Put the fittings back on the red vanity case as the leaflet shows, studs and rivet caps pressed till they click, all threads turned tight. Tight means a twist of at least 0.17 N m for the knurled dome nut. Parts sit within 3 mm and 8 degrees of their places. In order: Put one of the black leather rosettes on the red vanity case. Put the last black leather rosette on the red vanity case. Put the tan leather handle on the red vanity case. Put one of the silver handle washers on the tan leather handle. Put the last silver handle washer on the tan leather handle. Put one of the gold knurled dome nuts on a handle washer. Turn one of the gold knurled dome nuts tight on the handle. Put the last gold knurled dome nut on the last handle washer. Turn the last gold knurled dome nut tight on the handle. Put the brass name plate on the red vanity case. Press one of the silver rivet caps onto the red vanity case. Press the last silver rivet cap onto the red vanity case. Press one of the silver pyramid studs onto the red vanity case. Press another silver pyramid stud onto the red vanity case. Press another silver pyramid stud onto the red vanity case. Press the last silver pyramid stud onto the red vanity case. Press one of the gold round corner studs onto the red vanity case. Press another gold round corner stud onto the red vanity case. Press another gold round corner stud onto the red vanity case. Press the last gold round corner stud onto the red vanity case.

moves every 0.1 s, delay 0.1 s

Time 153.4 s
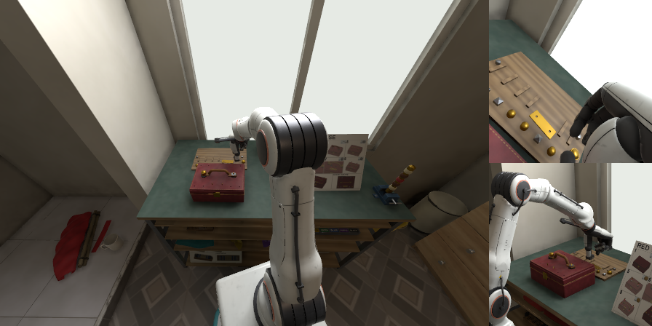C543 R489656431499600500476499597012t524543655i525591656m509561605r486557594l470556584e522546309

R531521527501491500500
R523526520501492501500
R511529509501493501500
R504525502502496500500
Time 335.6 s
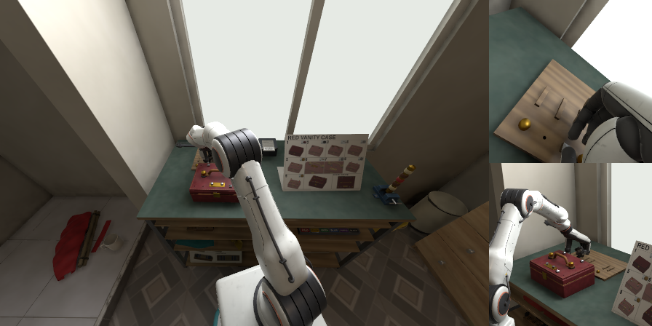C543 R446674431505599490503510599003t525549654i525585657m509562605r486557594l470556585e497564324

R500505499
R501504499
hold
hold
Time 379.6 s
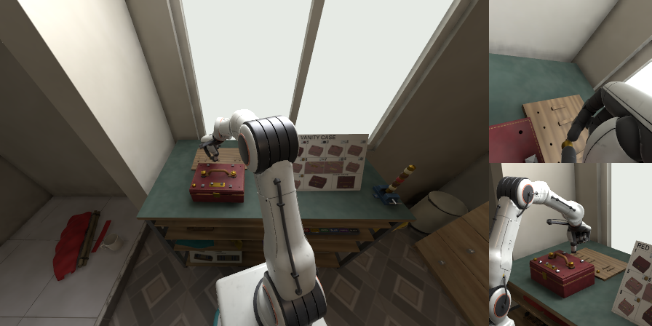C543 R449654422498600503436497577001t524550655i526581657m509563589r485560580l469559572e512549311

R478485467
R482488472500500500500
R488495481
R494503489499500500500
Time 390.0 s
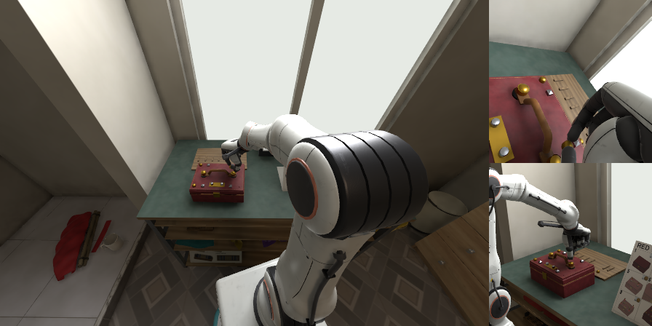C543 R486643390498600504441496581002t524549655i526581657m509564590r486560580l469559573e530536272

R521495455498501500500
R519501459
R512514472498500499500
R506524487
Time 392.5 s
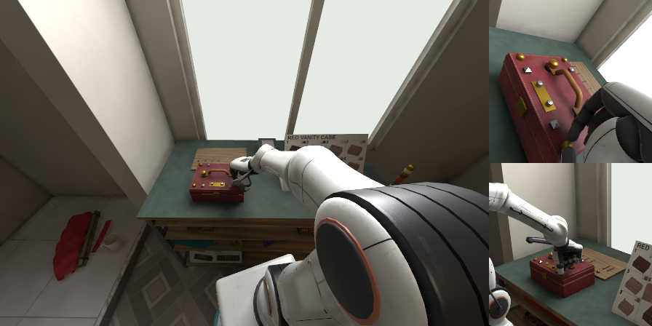C543 R494653373497600503443496582001t524549655i526581657m509562597r486559586l470557578e532536260

R500505500
R500504500
hold
Rt501503499m500500499
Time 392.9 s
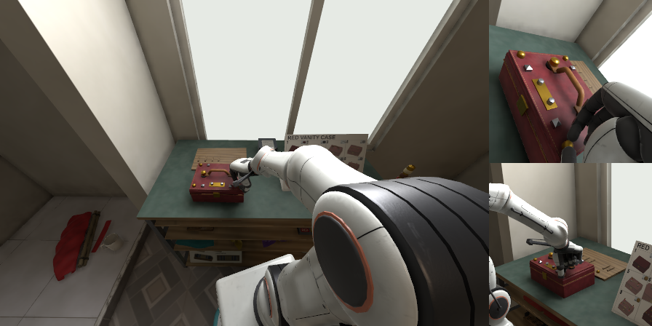C543 R494655373497600503443496582001t524549655i526581657m509562597r486559586l470557578e531536262

Rt501504499i500497499r500500499l500500499
Ri500496498m500501497r500501498l500501498
R500502499t501507498i501494497r500501497
R500504499t502511496i502490495m500501497l501501498
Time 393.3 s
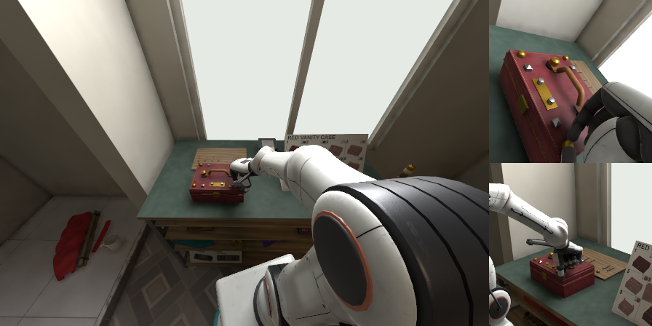C543 R494655373497600503443496582001t524549655i526581656m509563595r486559585l469558577e531536262

R500505499t502512495i502489494m500501497r500501497l501501498
R500507499m500501497r500501497l500501497
R500508499m500501497r500501497
R500509499
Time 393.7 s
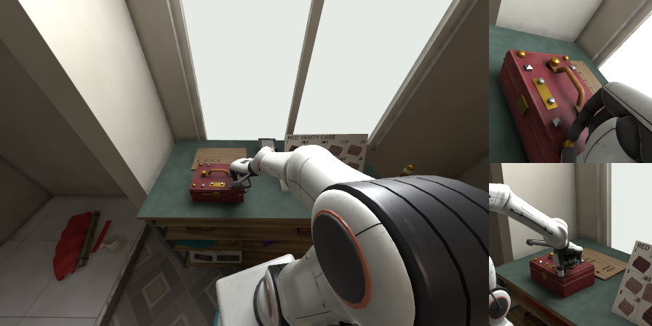C543 R494655374497600503443496582002t524549654i526581656m509564591r486561581l469559573e531536262

hold
hold
hold
R500503498t501507498i501494498
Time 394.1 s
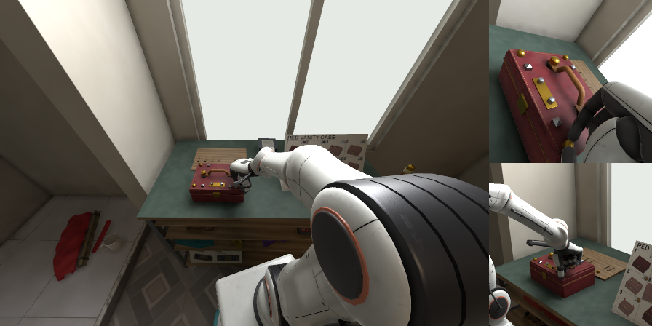C543 R494655374497600503443496582002t524549654i526581655m509564589r486561580l469559573e531536263

R500500498t500500501i500499500
R500499498t500499500i500501500
Rt500497499i500502499
Rt500497499i500502499
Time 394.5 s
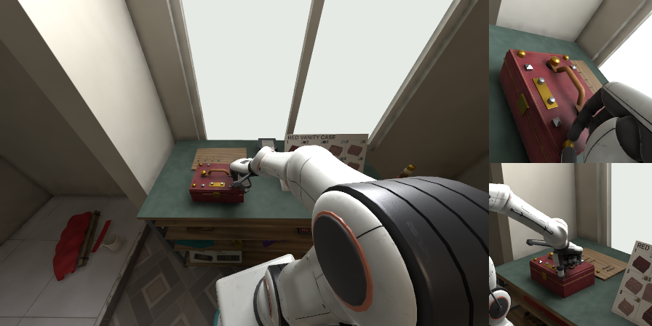C543 R494655373497600503443496582004t524548654i526583656m509564589r486561580l469559573e531536261

Rt500496500i500503500
Rt500499500
Ri499503500m500499502r500499502l500499502
Ri499502500m500499508r500498506l500500504
R501498500t500500501i499502501m500497511r500498505l500499505
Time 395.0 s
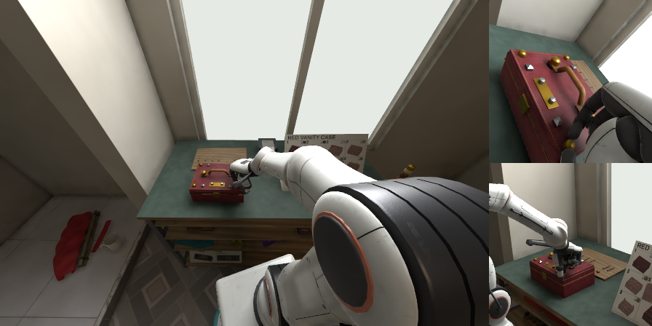C543 R494655373498600503443496582008t524546654i525586655m509564591r486560581l469559574e531536261

R501490500m500498510r500496506l500499505
R500481503m500500507r500497505l502497505
R498476514m500500503r500498505l502498504
R497478528m500501503l501498504
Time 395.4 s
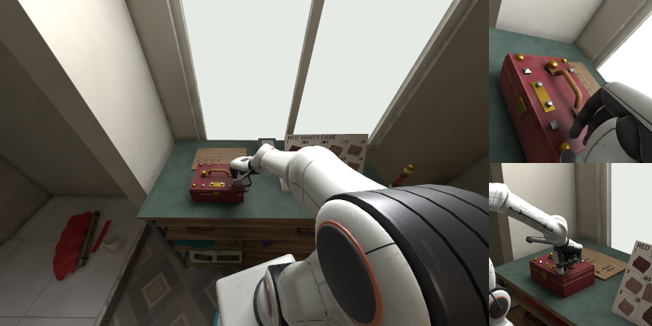C543 R494650374497600503443496582008t524545655i525588657m509562603r486556589l469556581e532536260

R496490542r500501502l500500503
R495504551r500501502
R494511555
R494511554r500501502
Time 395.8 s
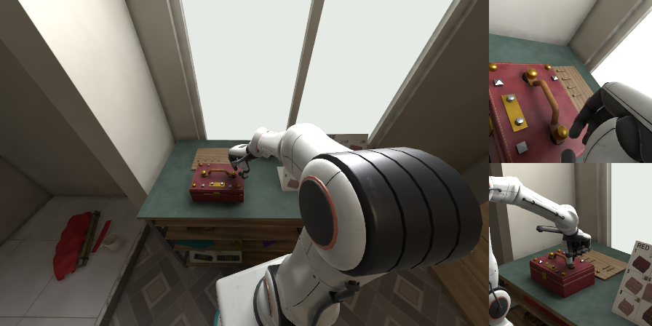C543 R491647393498600501442498582008t524545655i525588657m509562605r486556592l470556584e529537281

R494510552
R493509553
R493511554502500500500
R494513551
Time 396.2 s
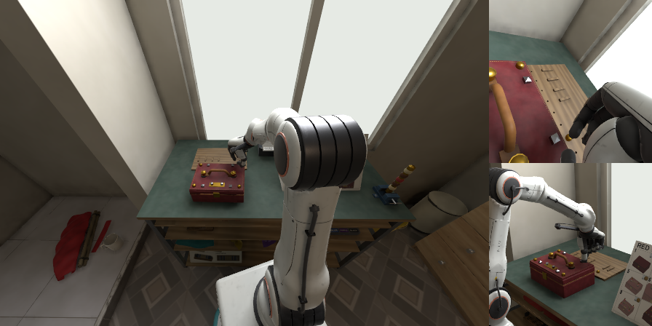C543 R488652416498600501442499582008t524545655i525588657m509562605r486557594l470556584e526543303

R495522542
R496532531
R498536517
R500532506
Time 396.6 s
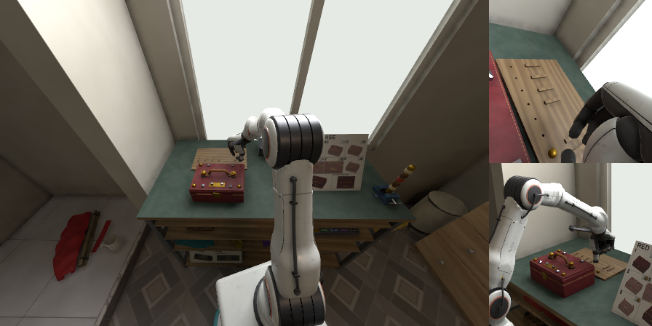C543 R486663433499600500442499581008t524545655i525588657m509562605r486557594l470556584e523552319

R500523500
R500517499
R500508499
hold
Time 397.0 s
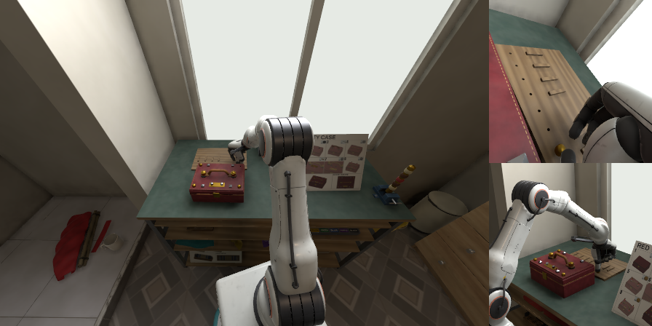C543 R486673434498600502442497582008t524545655i525588657m509562605r486557594l470556584e523555322

hold
hold
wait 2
R501499498
hold
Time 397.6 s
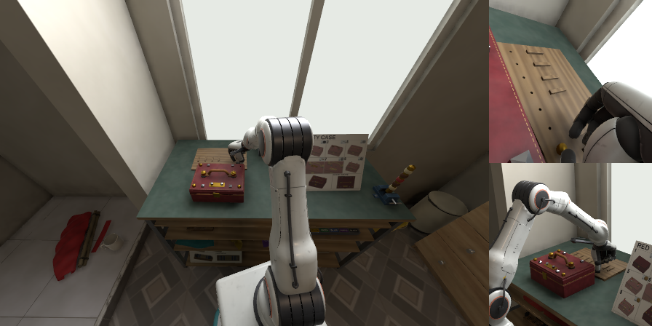C543 R486673434498600502442497582008t524545655i525588657m509562605r486557594l470556584e523554322

hold
hold
R499501498
R498502497
R499504498500500499500
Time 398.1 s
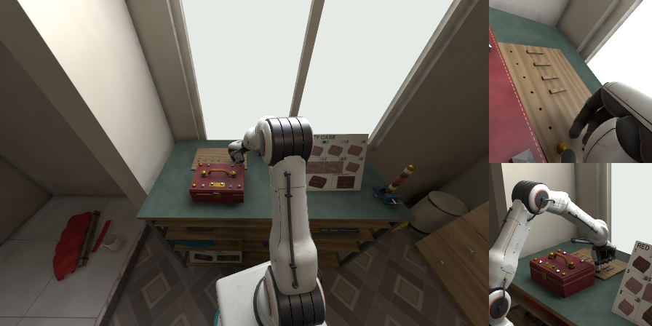C543 R485674433498600502442497582008t524545655i525588657m509562605r486557594l470556584e523554322

R501505499
R501505499
R501504499
hold
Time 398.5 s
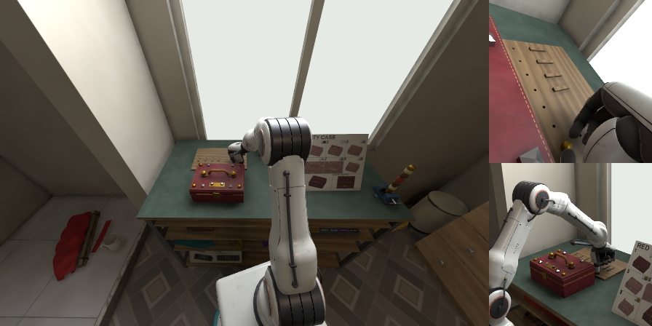C543 R485676433499600502442498582008t524545655i525588657m509562605r486557594l470556584e523555323

R500500499
hold
Rt501505500i501495500
hold
Ri501495500
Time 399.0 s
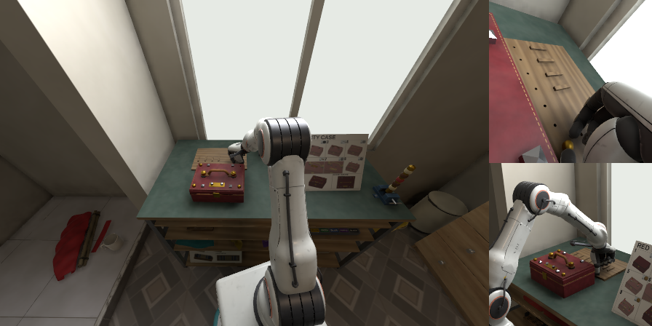C543 R485676433499600502442497582004t524548655i525586657m509562605r486557594l470556584e523555323

Rt500503500i500495500
Ri500495500
Rt500499499i500499499
Rt500501498i501497498m500500498r500500497l501500498
Rt501502497i501497497m500500495r500500496l501501496
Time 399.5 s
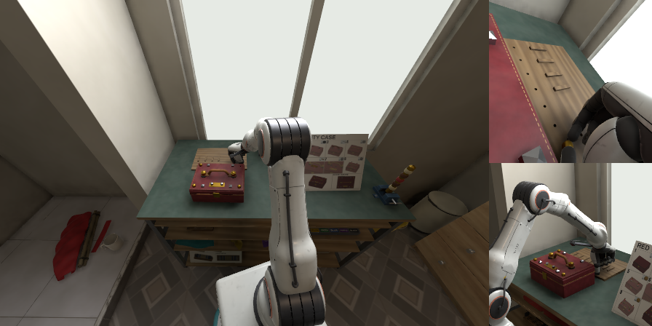C543 R485676433499600502442497582001t524549655i526582657m509562604r486557593l470556584e523555323

Rt500505498i500496498r500500496
Rm500500495r500500496l501501496
Rm500500496r499500496l500501497
Rt500504499i500497499m500500496r499500496l500501497
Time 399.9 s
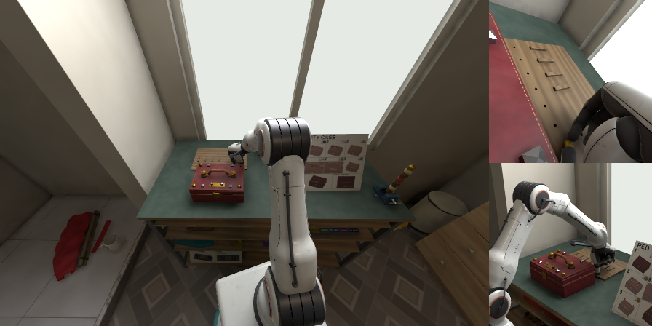C543 R485676433499600502442497582001t524549654i526581656m509562598r486557588l470557579e523555323

Rt500503499i500498499m500500496r500501496l500501497
Rm500500498r500502498l500500499
hold
Rm500500501r499501501
R500497499
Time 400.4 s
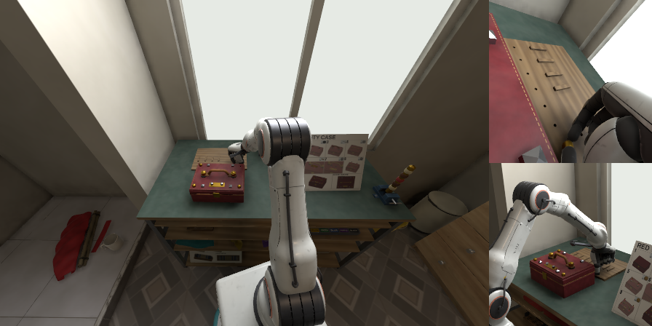C543 R485676433499600502442497582001t524549655i526582657m509562595r486559585l469558577e523555323

R500494499
R501492499
R501489500
R501484500t501502499m500500501l501499501
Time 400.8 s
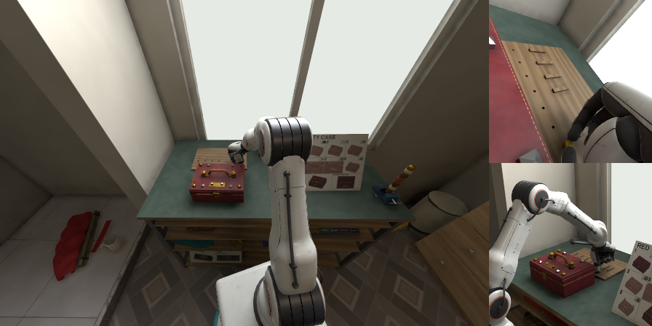C543 R485673433499600502442497582001t524549655i526582657m510562595r485559585l469558577e523554322

R501475497
R502465493
R505462484500501500500
R510467471
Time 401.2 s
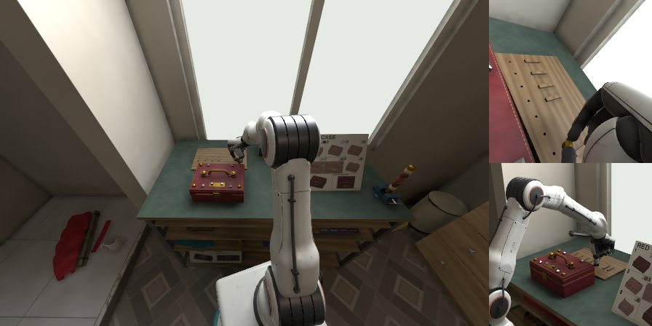C543 R486660430499600503443497582001t525549655i526582657m510562596r485559586l469557578e524548314

R513473463499501500500t500503499i500497499m500500499r500500499l501500499
R513479460499501500500t500504499i501496499m500501498r500501498l501501498
R511485463499501500500t500504498m500501497r500501497l500501497
R510489470t501505498i501496498m500501496r500501497l500501497
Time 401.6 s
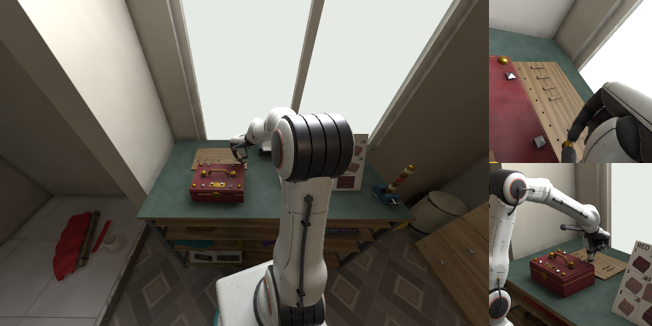C543 R492651414498600504445496583001t525549655i526581657m510563594r486559584l469558576e527540296

R507496479m500501496r500501497l500501497
R504504488i501495498r500501497
R502508496r500502498
Rt500505498
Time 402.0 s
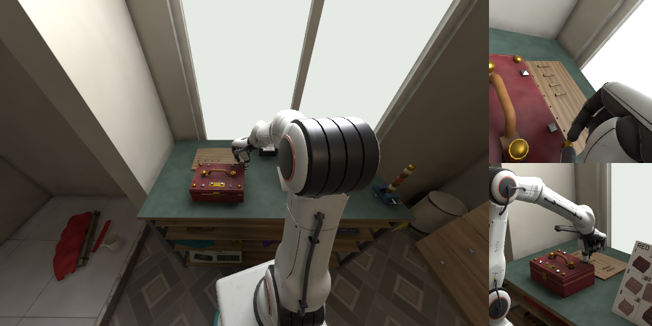C543 R494651409498600503444497583002t525549655i526581657m510564590r486560580l469559573e528539292

Rt500503499i500497499m500499501r500500501l501500501
Rm500499503r500499503l501499503
Rm499499504r500498504
Rm499499504l501499503
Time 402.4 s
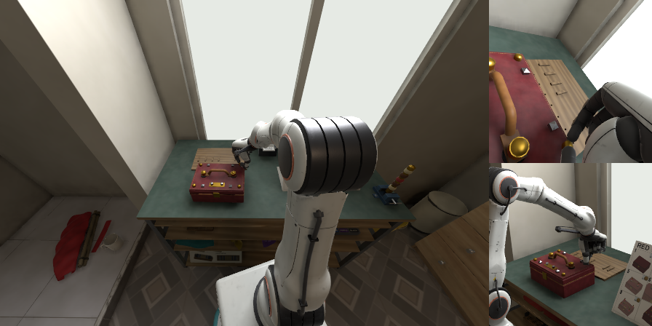C543 R494652409499600503444497583001t525549655i526581657m509563593r486560583l469558575e528539292

R501500499
R501501499
R501503499m500500502r500500501l500500501
R500504499
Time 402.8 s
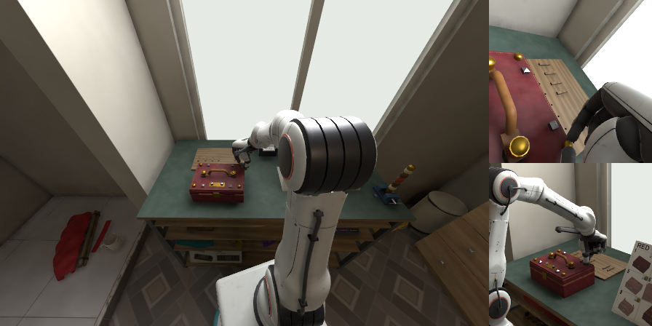C543 R494652409499600502444497583001t525549655i526581657m509562595r486559585l470558577e528539293

R500505499
R501505499
R501505499
hold
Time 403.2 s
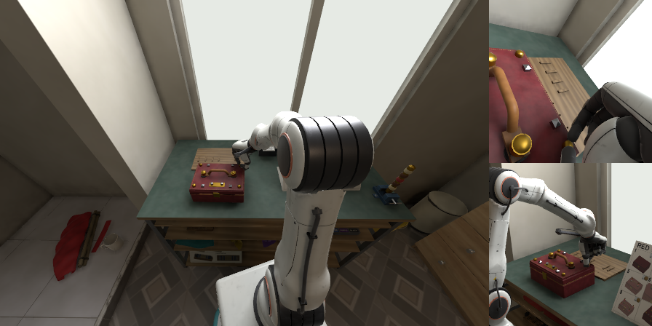C543 R494654409498600503444497583001t525549655i526581657m509562596r486559585l469558577e528539294

R500499499
Ri500497498m500501499r500500499
Rt500504498l501500499
Rm500501498
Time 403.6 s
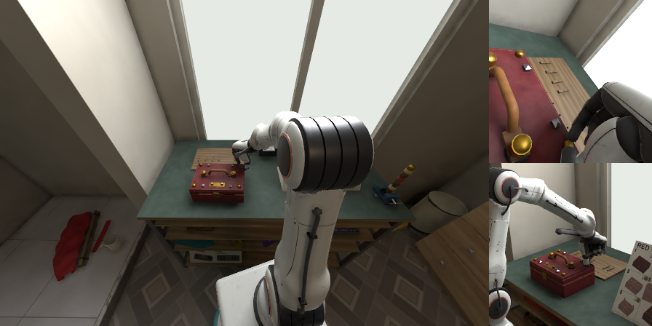C543 R494654409499600502444497583001t525549655i526581657m509563596r486559585l469557577e528539294

hold
hold
R501501499t501505498i501495498
R501504499t501507497i501493497m500500499r499501498l500500499
R501506499t501509496i502491496m500500497r499501497l500501498
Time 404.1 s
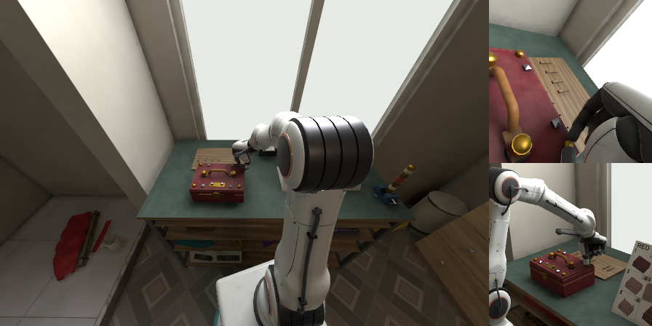C543 R494654409499600503444497583001t525549655i526581657m509563594r486559584l470557577e528539294

R500507499t501511496i502490496r499501497l500501497
R500508499t501512495i502489495m500501497r500501497
R500509499t501513495i502488494m500501498l500501498
Rr500501498
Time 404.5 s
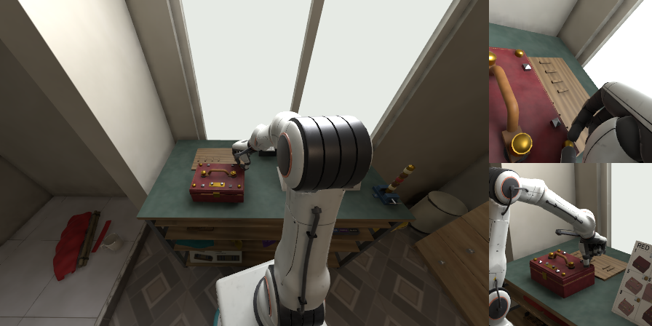C543 R494655409498600503444497583002t525549654i526581656m509564591r486560581l469559574e528540295

Rm500500499
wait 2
R500503499t501507498i501494498
R500500499t500500499i500499500
R500499499t500499500i500501500
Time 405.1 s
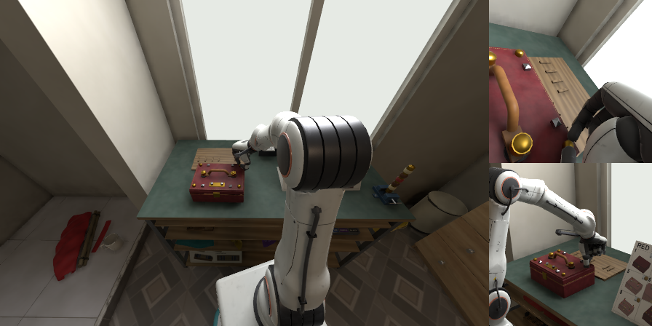C543 R494655409499600503444497583002t525549654i526581656m509564589r486561580l469559573e528540294

Rt500498500i500502500
Rt500497500i500503500
Rt500496500i499503500
R501499499t500498500i499504500m500499506r500498505l501498503
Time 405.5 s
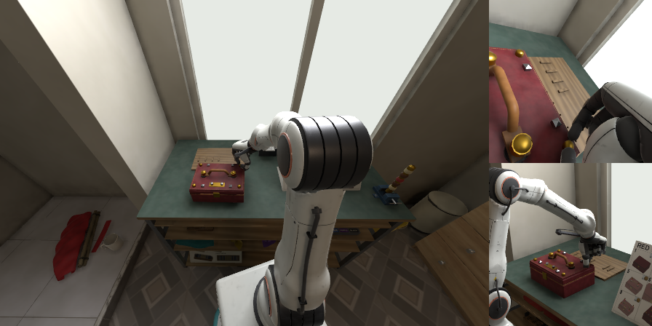C543 R494655409499600502444497583006t524546654i526584656m509564589r486561580l469559573e528540294

Rm500499508l500498504
Rm500500508r500496506l501497508
R500498499t500499500i500502500m500500504r500499507l501499505
R500489499t500494501i499507500m500500503r500499506l501500504
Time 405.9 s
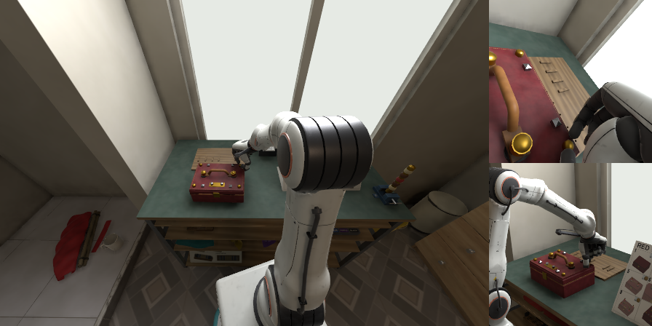C543 R494654409499600502444497583009t524545654i525588657m509563598r486557587l469556580e528539294

R500479497t499491501i499510500m500500503r500500506l501500502
R500467489500501500500m500500503r500500503l500500502
R500459480t500496500m500499506r500500503l500500502
R500455474499501500500l500500502
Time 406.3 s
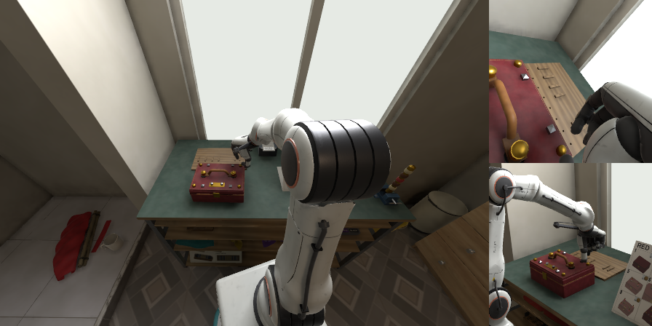C543 R494642404498600503445497584022t524536655i524597657m509562602r486557593l469556583e529537284

R500457472
R500464475l501499501
R500470479499500499500l501499501
R500479484
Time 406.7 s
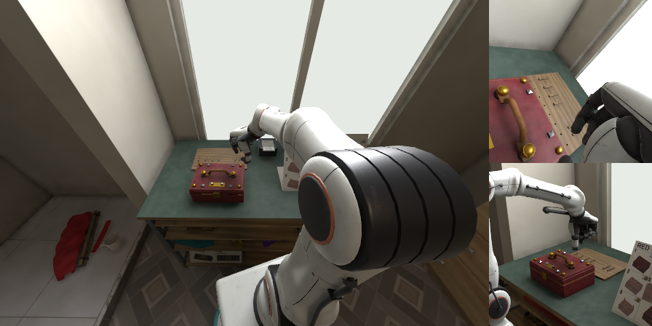C543 R494626394499600503446497584022t524536655i524598657m509562606r486557594l470555584e530536268

R500486489498500500500
hold
R501499499
hold
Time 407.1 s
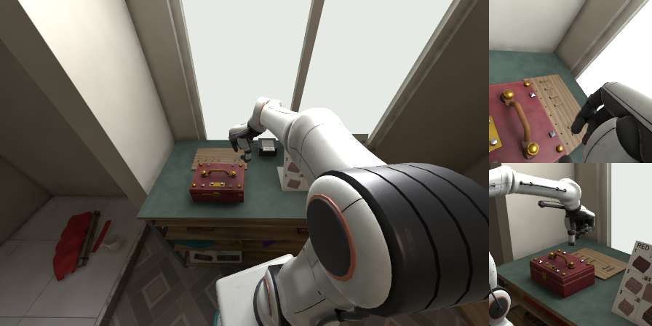C543 R494622391499600502446498584022t524536655i524598657m509562606r486557594l470555585e531536265

hold
hold
hold
hold
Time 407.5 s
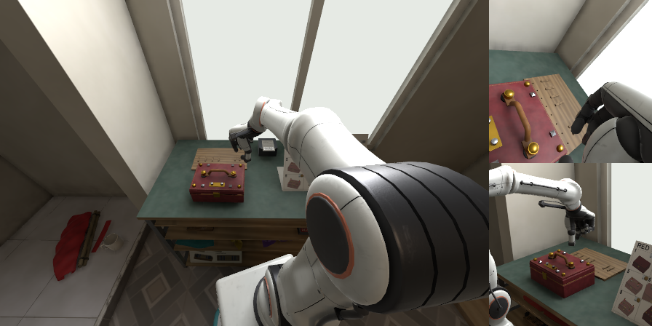C543 R494622391499600501446498584022t524536655i524598657m509562606r486557594l470555585e531536266

hold
hold
hold
hold
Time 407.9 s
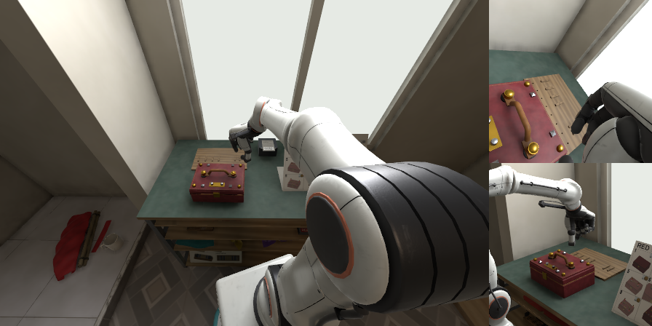C543 R494622391499600501446498584022t524536655i524598657m509562606r486557594l470555585e531536266

done
